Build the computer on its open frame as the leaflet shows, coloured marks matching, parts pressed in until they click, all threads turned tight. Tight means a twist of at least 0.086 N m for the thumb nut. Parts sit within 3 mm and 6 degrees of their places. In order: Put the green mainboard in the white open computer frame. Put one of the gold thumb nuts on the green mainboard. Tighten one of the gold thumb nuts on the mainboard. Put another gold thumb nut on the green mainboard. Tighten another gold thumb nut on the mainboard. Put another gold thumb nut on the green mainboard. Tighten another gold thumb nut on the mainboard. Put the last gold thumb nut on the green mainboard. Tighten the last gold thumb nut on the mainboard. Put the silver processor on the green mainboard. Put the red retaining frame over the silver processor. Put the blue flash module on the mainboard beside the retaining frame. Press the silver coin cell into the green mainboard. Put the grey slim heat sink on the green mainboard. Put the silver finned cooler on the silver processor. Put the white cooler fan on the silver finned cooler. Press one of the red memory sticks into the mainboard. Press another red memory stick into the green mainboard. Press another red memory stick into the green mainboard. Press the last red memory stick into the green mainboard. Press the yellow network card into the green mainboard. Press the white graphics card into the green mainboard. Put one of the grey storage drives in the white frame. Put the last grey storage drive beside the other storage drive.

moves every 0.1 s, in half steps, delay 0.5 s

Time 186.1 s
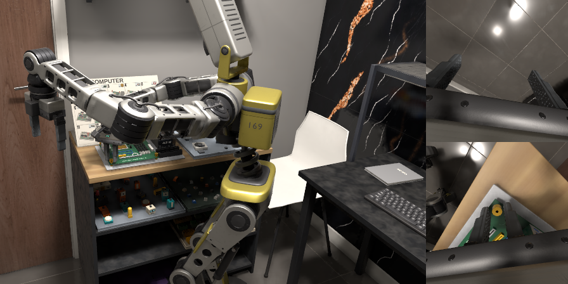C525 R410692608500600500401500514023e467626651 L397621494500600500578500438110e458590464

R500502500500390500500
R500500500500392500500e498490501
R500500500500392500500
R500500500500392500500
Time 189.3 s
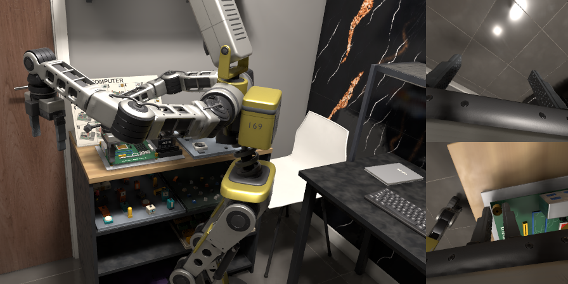C525 R410692608500600500452500588015e465620651 L397621494500600500578500438110e458590464

R500500500500586500500
R500500500500604500500e500500500
R500500500500608500500
R500500500500610500500
R500500500500610500500
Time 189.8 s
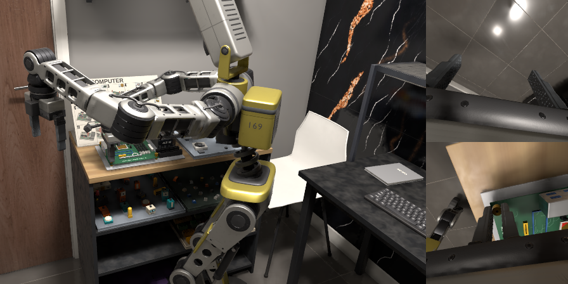C525 R410692608500600500458500591015e465620651 L397621494500600500578500438110e458590464

R500500500500608500500e500500500
R500500500500608500500
R500500500500608500500
R500500500500608500500e500502500
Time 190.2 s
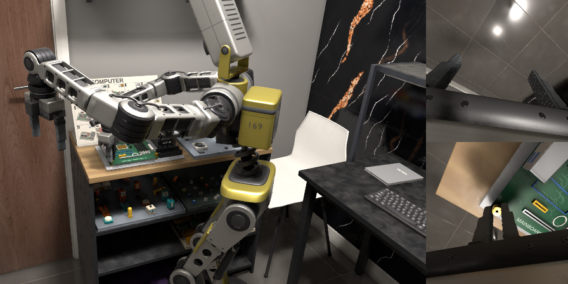C525 R410692608500600500535500594015e465620651 L397621494500600500578500438110e458589464

R500500500500608500500
R500500500500610500500
R500500500500610500500e500502500
R500500500500608500500
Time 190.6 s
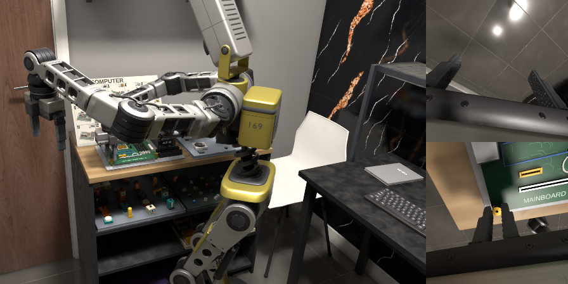C525 R410692608500600500593500538015e466621651 L397621494500600500578500438110e458589464

R500500500500608500500
R500500500500608500500e502504499
R500500500500608500500
R500500500498610501500
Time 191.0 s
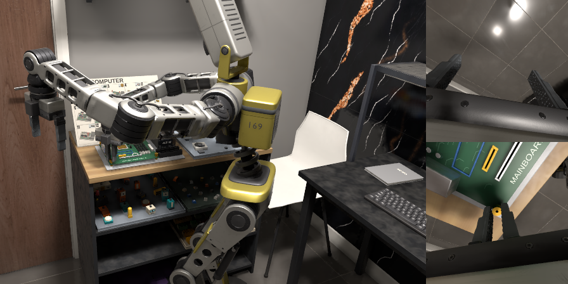C525 R410692608500600500590500457015e466622652 L397621494500600500578500438110e458590464

R500500500498610501500e499500503
R500500500500608500500
R500500500500608500500
R500500500500608500500
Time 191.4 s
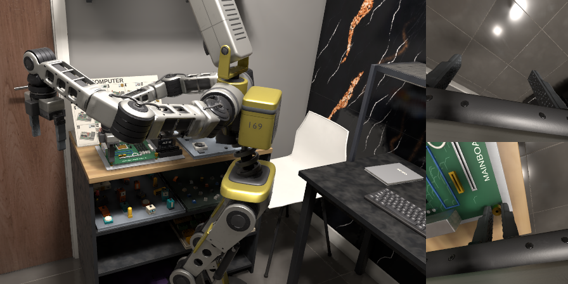C525 R410692608500600500530500405015e466623651 L397621494500600500578500438110e458589464

R500500500500608500500
R500500500500608500500e502504499
R500500500500610500500
R500500500500610500500
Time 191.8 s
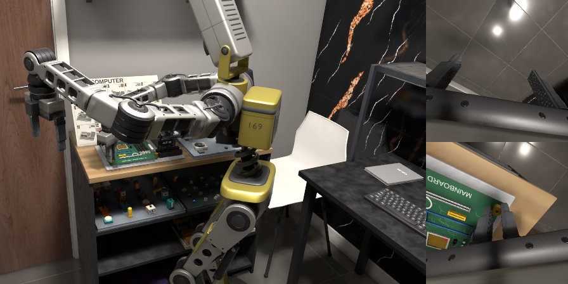C525 R410692608500600500459500409015e466623652 L397621494500600500578500438110e458590464

R500500500500608500500e503506501
R500500500500600500500
R500500500500562500500
R500500500500522500500
